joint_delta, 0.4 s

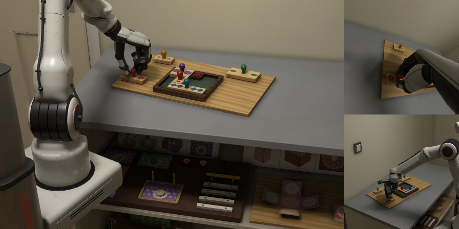R joints -27 16 112 -59 41 72, 626 193 858, 0 0 -100, 94 -33 0, 19, tips 21 47 176, 33 86 178, 9 87 178, -14 57 94, -30 55 85. Torso joints 420. Camera -822 -986 1753, 71 49 -50, 56 -83 -3

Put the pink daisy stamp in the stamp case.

R500500500499499501481t500516497i498491498m499490496r500500493l501501494
